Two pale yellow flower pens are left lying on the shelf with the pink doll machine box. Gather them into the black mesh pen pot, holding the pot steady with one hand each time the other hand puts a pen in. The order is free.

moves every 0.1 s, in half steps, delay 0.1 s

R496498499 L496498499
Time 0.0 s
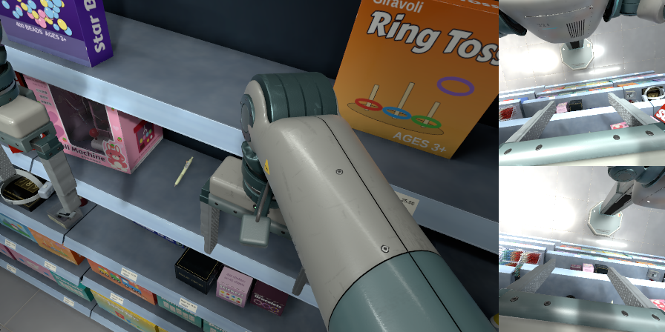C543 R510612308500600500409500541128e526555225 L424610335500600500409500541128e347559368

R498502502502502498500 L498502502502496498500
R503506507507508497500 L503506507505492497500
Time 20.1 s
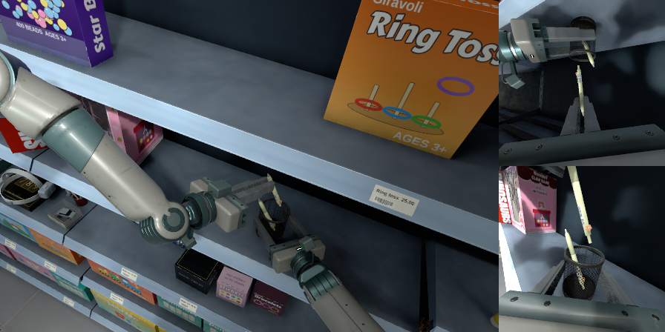C543 R531681385466526590594500535079e560618252 L524637374575522562434517574009e407572355

L499520496500500502500
L505540497499502508500
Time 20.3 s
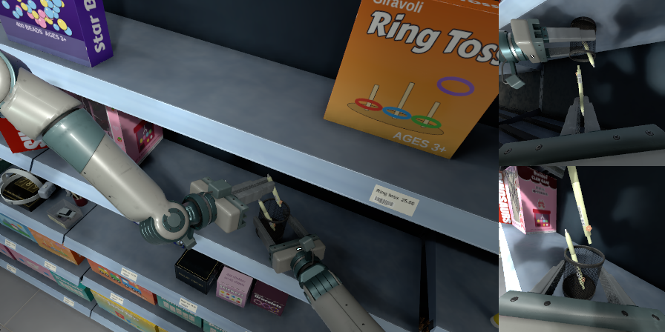C543 R531681385466526590594500535079e560618252 L524638374575523562434517574009e408573355

L509552497498504516500e516534515
L516560499494508523500e512542524
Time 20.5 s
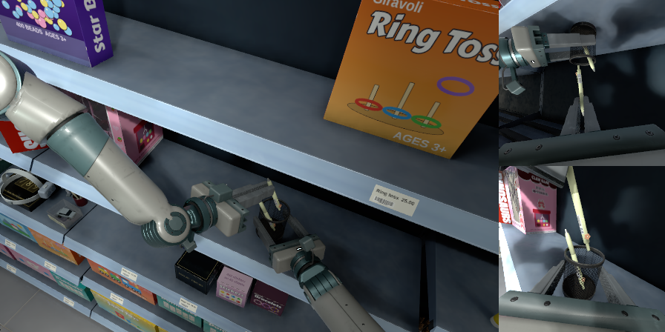C543 R532681385466526590594500535079e560618252 L525642373575526561434515574009e409575355

L520564499492510527500e513540520
L524564502491512531500e514538516
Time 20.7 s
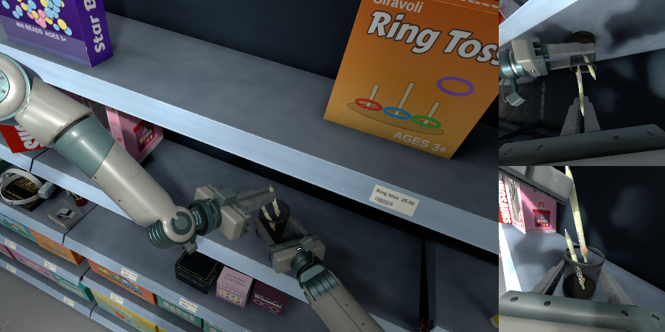C543 R532681385466526590594500535079e560618251 L527648374574533559435511575009e410579358

L524562500493512531500e516540515
L524554500493512531500e516544517
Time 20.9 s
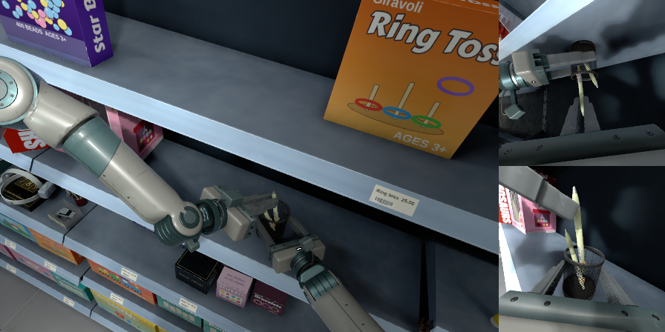C543 R532681385466526590594500535079e560618251 L530654374572541555437507577009e411582359

L520548499494512527500e516544517
L516536499495510521500e515534510
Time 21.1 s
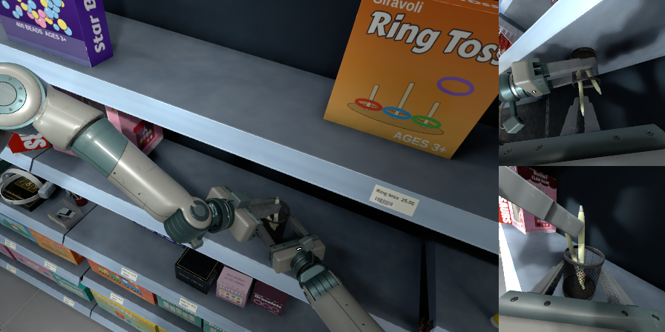C543 R532681385466526590594500535079e560618251 L532658374570549552439503579009e412585360

L510524498496508514500
L505512497497504508500
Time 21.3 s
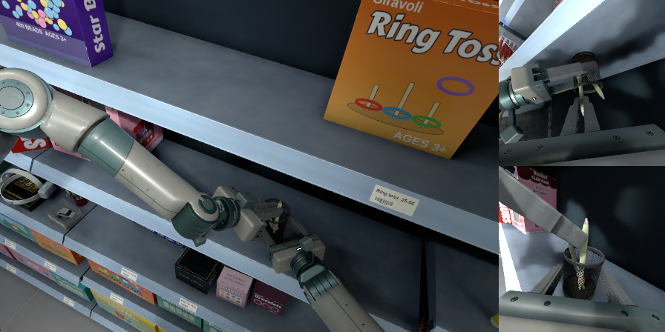C543 R532681385466526590594500535079e560618251 L533661374569553549441501581009e413587361

L500504498499502504519
hold
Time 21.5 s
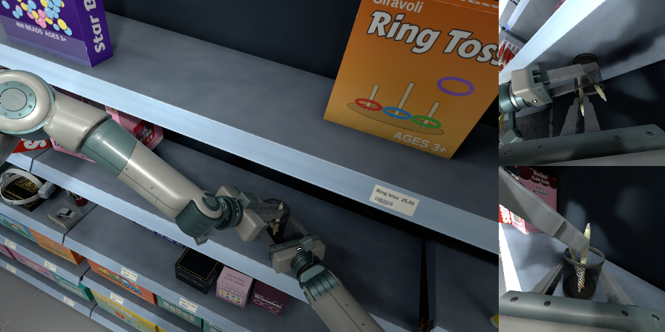C543 R532681385466526590594500535079e560618251 L534662374569554549442500581018e413587361

L496498499
hold
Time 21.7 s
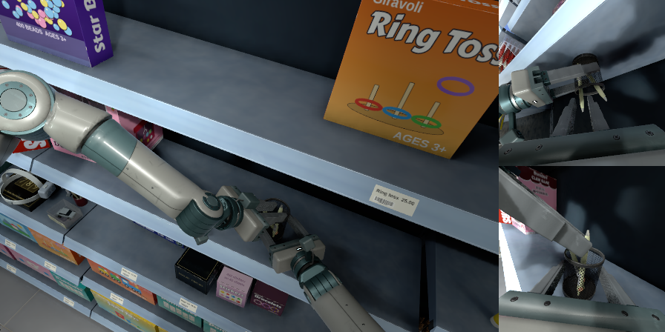C543 R532681385466526590594500535079e560618251 L534662374568554549442500582028e413587360

hold
L494496499
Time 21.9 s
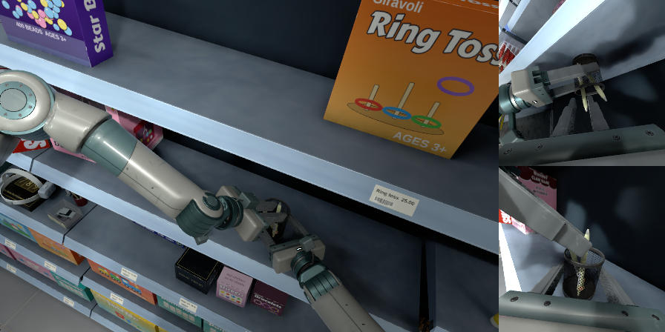C543 R532681385466526590594500535079e560618251 L534662374568554549442500582028e413587360

L491496495
L482494487
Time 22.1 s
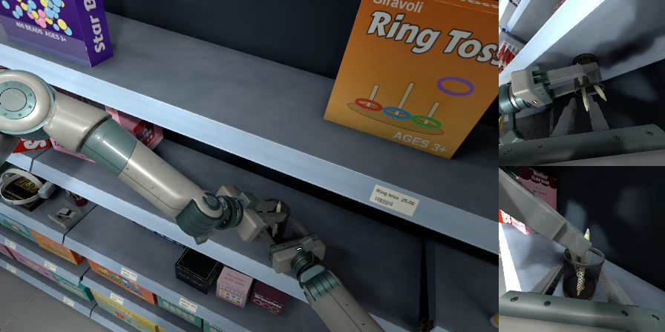C543 R532681385466526590594500535079e560618251 L533662374568554549442500582028e413587360

R496500499500500500533 L469492479
L456488471
